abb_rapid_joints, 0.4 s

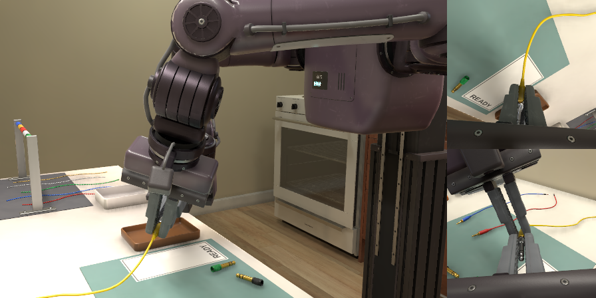R joints 90 8 -126 86 18 -21 -83, 570 211 78, 53 80 -27, 84 -54 3, 8. L joints 97 50 -100 78 -69 25 1, 585 240 79, 8 -43 -90, 84 -45 29, 8. Torso joints 660. Camera 720 808 298, -37 -91 -19, -93 38 0
T_ROB_R: MoveAbsJ [90.2,7.7,-126.0,85.9,18.1,-20.8,-83.0], vmax, fine, tool0;
T_ROB_R: g_MoveTo 8.4;
T_ROB_L: MoveAbsJ [96.8,50.0,-100.2,77.6,-68.6,24.8,0.8], vmax, fine, tool0;
T_ROB_L: g_MoveTo 7.9;
Set_torso [659.7];

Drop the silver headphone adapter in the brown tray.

T_ROB_R: MoveAbsJ [89.2,8.8,-124.9,86.5,17.6,-20.6,-126.7], vmax, fine, tool0;
T_ROB_R: g_MoveTo 0.4;
T_ROB_L: MoveAbsJ [95.9,50.1,-99.3,77.5,-68.9,24.2,0.4], vmax, fine, tool0;
T_ROB_L: g_MoveTo 0.0;
Set_torso [662.0];
